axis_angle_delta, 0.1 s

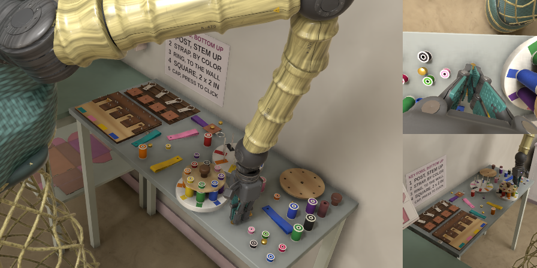R 434 -516 24, -1 0 -100, 41 91 0, 4. Base. Camera -363 -900 905, 68 46 -57, 60 -79 7

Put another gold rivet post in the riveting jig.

position: 0.0 -0.1 0.5; rotation: 0.04 -0.94 0.33 0.1; gripper: 0.0
base: 0.0 0.0 0.0
